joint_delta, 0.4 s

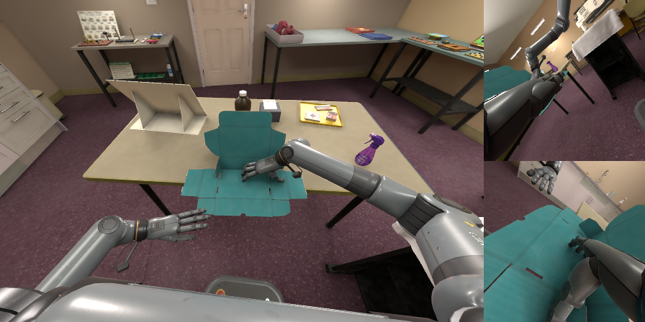R joints 48 45 -59 95 90 -56 -45, 536 -43 719, 0 2 -100, -1 100 2, 96, tips 17 -37 106, 32 130 107, 6 131 108, -21 131 104. L joints -41 40 6 130 100 -59 -80, 295 224 695, 19 -39 -90, -34 83 -44, 28, tips 58 -103 74, 33 -142 96, 6 -153 101, -22 -145 97. Torso joints 556. Base. Head 6 49. Camera 124 8 1309, 66 6 -75, 10 -100 0

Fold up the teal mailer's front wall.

R503490486482492493503500t501504504i500500500m500483508r500499501 L582420384360530481359501t500500500i500499500r500500500 T499 B500500500 E499500
